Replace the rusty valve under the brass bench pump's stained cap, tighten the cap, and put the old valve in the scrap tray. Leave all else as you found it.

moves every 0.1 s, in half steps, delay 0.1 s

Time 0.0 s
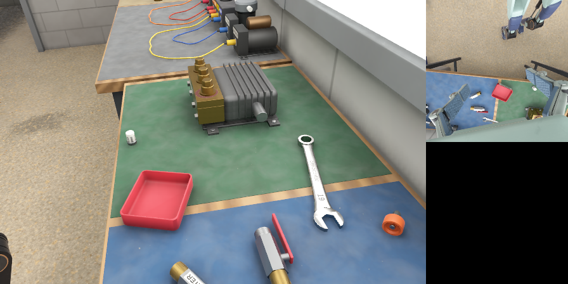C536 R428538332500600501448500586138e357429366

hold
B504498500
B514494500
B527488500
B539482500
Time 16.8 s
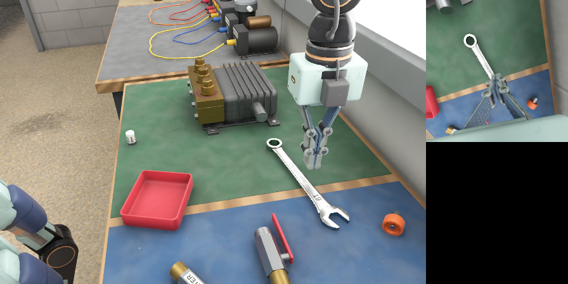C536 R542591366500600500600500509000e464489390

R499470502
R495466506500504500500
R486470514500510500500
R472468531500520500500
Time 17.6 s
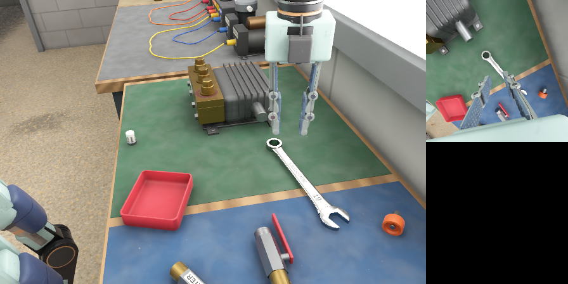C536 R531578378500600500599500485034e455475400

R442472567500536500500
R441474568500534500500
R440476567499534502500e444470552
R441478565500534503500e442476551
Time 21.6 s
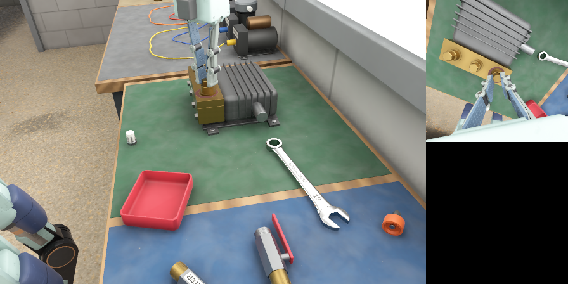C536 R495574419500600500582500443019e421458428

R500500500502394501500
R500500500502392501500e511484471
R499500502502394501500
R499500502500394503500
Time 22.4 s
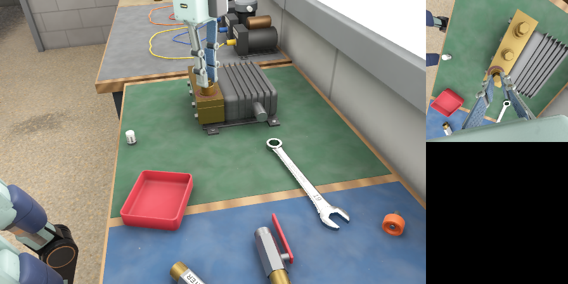C536 R495574419500600500555500583019e426450414

R500500500500394503500
R500500500500396503500
R500500500499394502500
R500500500500394500500
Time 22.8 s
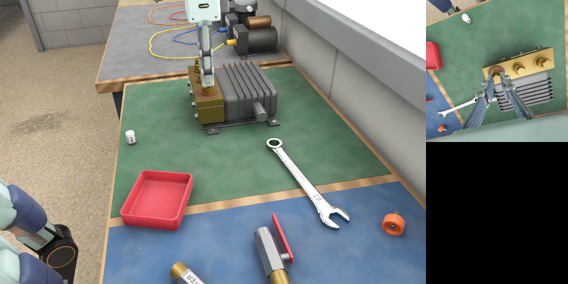C536 R495574419500600500478500597019e429448407

R500500500502394501500
R500500500499394502500
R500500500499396502500
R500500500502396501500e510498475
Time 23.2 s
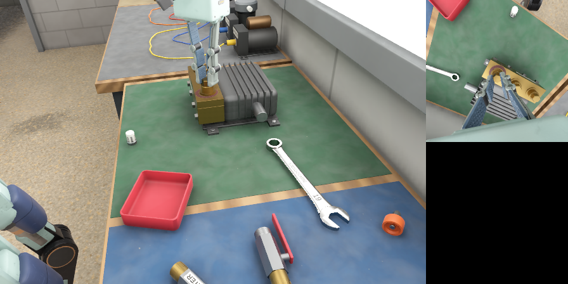C536 R495574419500600499414501551019e431447400

R500500500502394501500
R500500500500394500500
R500500500500392500500
R501500498499394502500
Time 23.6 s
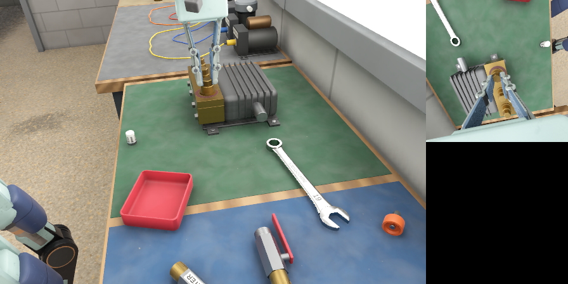C536 R495574419501600500404501473019e433446394

R501500498499396502500
R501500498500394500500
R503500500500394500500
R503500500500394500500
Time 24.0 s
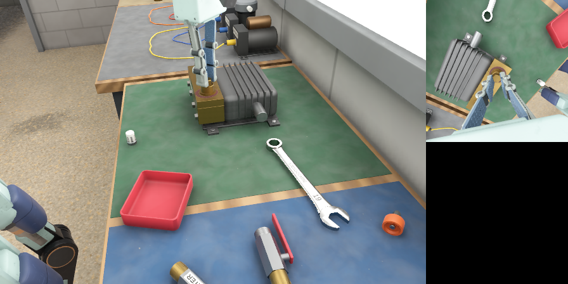C536 R495574419500600500453500412019e436447387

R502500501500394500500
R502500501500398500500
R502500501500416500500
R502500501500438500500e517514464
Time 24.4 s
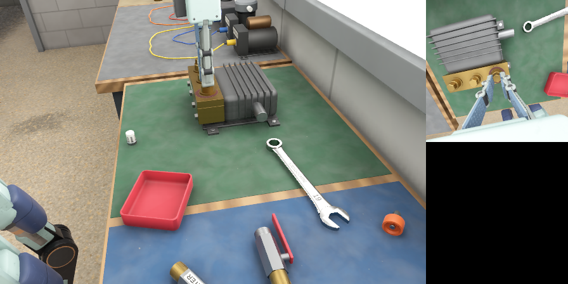C536 R495574419500600500528500404019e439448380

R503500503500466500500
R503500503500488500500
hold
hold
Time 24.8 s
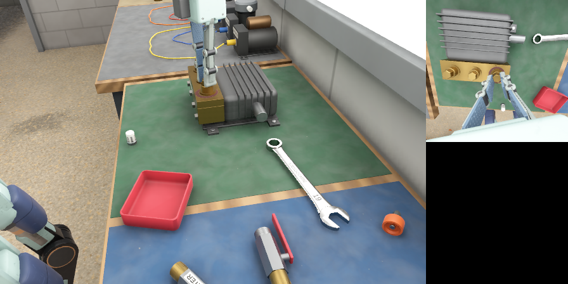C536 R495574419500600500549500413019e441450375

R503500503500502500515
hold
hold
hold
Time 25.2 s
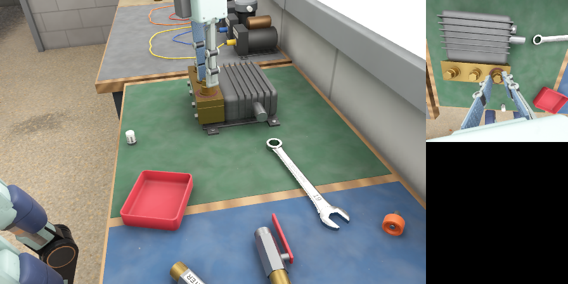C536 R495574419500600500549500413034e441450375

R498500499
hold
R500500500500514500500
R500500500500538500500
R500500500500566500500
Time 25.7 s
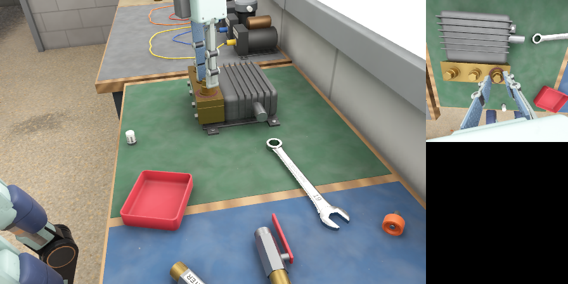C536 R495574419500600500545500411034e441450375

R499500502500590500500
R500500500500604500500
R500500500500608500500
R500500500500610500500
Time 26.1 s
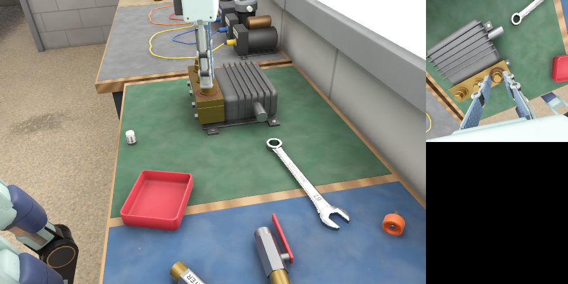C536 R495574419500600500483500401034e439448381

R500500500500610500500
R500500500500608500500
R500500500500610500500
R500500500498610499500
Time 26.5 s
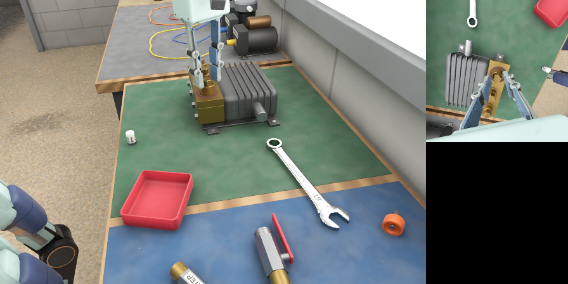C536 R495574419500600500416500446034e436447387

R500500500498608499500
R500500500500608500500
R500500500500610500500
R500500500500608500500
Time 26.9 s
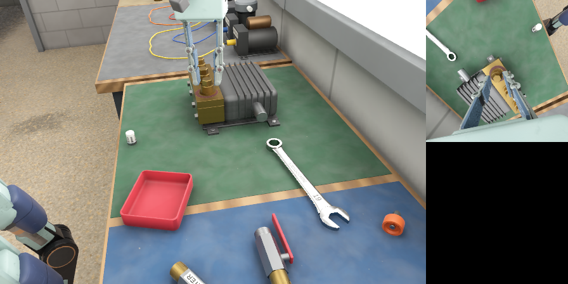C536 R495574419500600500404500527034e433447394

R500500500500608500500
R498500499500608500500
R498500499500608500500
R500500500500610500500
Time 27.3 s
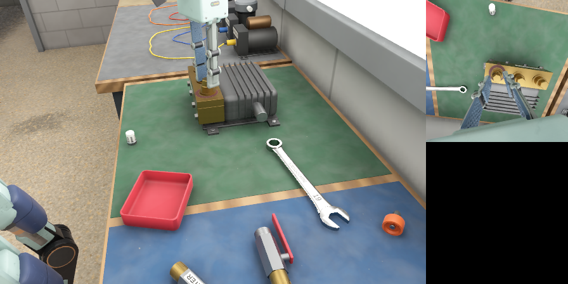C536 R495574419500600500454500589034e431447401

R500500500500608500500
R499500502498608499500
R500500500498608499500
R500500500500608500500
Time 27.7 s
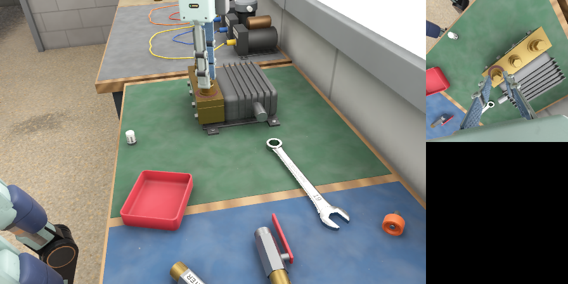C536 R495574419500600500535500594034e428448408

R500500500500610500500
R500500500500610500500e485514540
R500500500498608499500
R498502499498608499500
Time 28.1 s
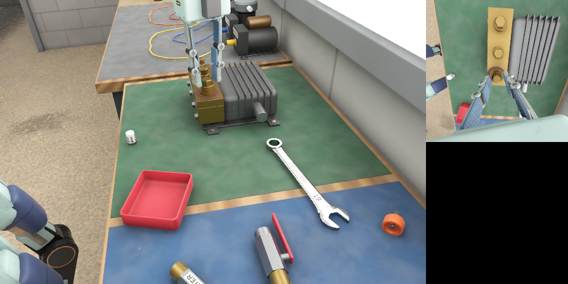C536 R495573419500600500593500537034e426451415

R500500500500610500500
R500500500500608500500
R500500500498608499500
R498500499498598499500
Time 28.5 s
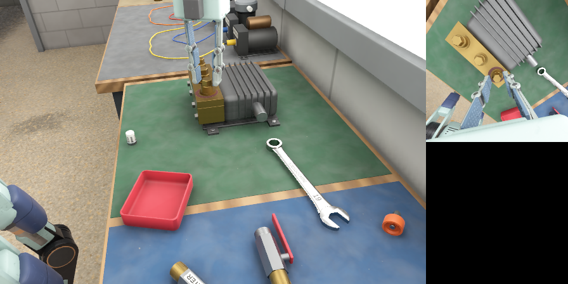C536 R495574419499600500590501456034e423455423

R500500500501578498500
R500500500500550500500
R500500500500522500500
hold
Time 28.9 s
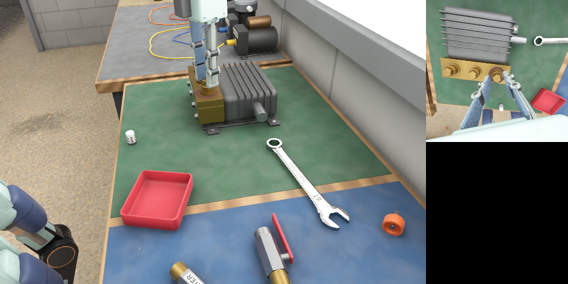C536 R495573419500600500550501413034e421458428

hold
R500502500500498500466
hold
hold
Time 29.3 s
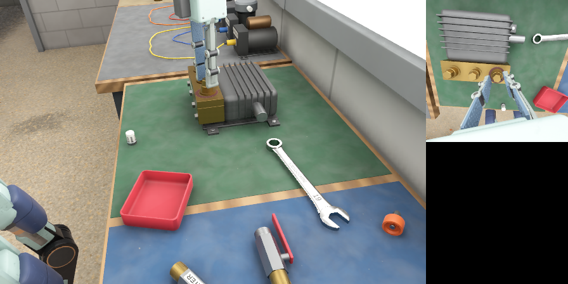C536 R495574419500600501548501412034e421458428

hold
hold
hold
R500498500500496500500
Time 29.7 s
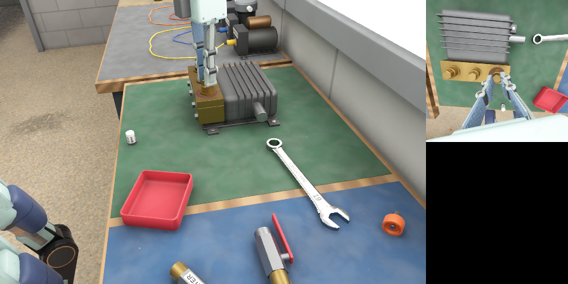C536 R495574419500600501548501413019e421458428

R500498500500474500500
R500498500500448500500
R500498500499422502500
R500498500499402502500
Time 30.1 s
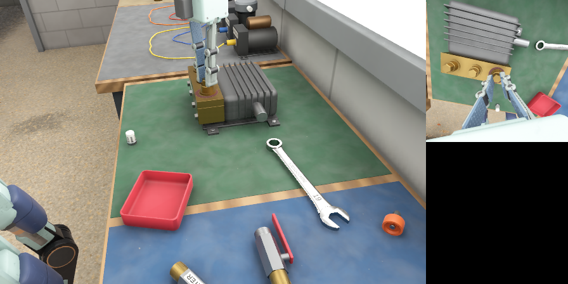C536 R495574419500600501565500424019e422456426

R500498500500392500500
R500498500502392501500
R500498500502392501500
R500500500502390501500
